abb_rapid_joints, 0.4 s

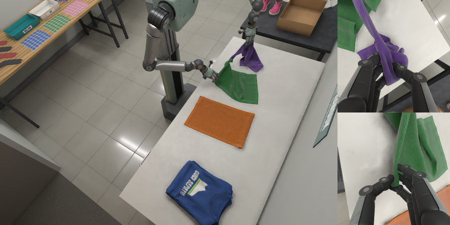R joints -18 21 -30 111 -16 -50 50, 372 -49 869, 41 36 -84, 90 -3 43, 1, tips 0 -7 142, 23 13 151, 0 11 150, -23 -7 142. L joints 76 57 -101 101 -68 -10 83, 463 328 979, -2 -2 -100, -66 75 0, 0, tips 0 3 141, 23 -25 154, 0 -15 151, -23 3 145. Torso joints 938. Base. Camera 885 -1110 2266, -40 37 -84, 82 56 -14
T_ROB_R: MoveAbsJ [-17.8,21.2,-30.2,110.9,-15.6,-50.2,49.7], vmax, fine, tool0;
T_ROB_R: g_MoveTo 0.5;
T_ROB_R: Set_thumb [0.0,-7.2,142.4];
T_ROB_R: Set_index [23.0,13.3,151.1];
T_ROB_R: Set_middle [0.0,11.0,149.7];
T_ROB_R: Set_ring [-23.0,-7.2,141.6];
T_ROB_L: MoveAbsJ [76.1,57.4,-101.4,101.0,-68.5,-9.9,83.1], vmax, fine, tool0;
T_ROB_L: g_MoveTo 0.0;
T_ROB_L: Set_thumb [0.0,2.9,141.1];
T_ROB_L: Set_index [23.0,-25.2,154.0];
T_ROB_L: Set_middle [0.0,-14.9,151.3];
T_ROB_L: Set_ring [-23.0,3.4,145.1];
Set_torso [938.2];
Set_base [0.0,0.0,0.0];

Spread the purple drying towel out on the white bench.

T_ROB_R: MoveAbsJ [-18.5,22.4,-29.3,110.7,-15.5,-51.3,49.8], vmax, fine, tool0;
T_ROB_R: g_MoveTo 0.0;
T_ROB_R: Set_thumb [0.0,8.9,132.2];
T_ROB_R: Set_index [23.0,-13.3,139.2];
T_ROB_R: Set_middle [0.0,-10.4,139.6];
T_ROB_R: Set_ring [-23.0,-7.7,141.0];
T_ROB_L: MoveAbsJ [75.4,55.1,-101.7,102.3,-69.1,-12.6,87.2], vmax, fine, tool0;
T_ROB_L: Set_thumb [0.0,-9.9,133.4];
T_ROB_L: Set_index [23.0,13.6,139.1];
T_ROB_L: Set_middle [0.0,12.2,139.2];
T_ROB_L: Set_ring [-23.0,12.1,140.6];
Set_base [-0.1,-0.1,0.0];
